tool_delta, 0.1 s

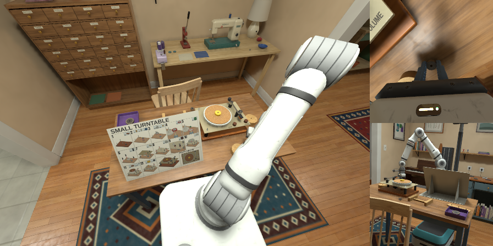R 398 720 416, 0 100 0, 94 0 -33, 25. Base. Head -11 51. Camera 1546, 0 78 62, 100 0 0

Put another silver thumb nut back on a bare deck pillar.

R498488478500500485475 B500500500
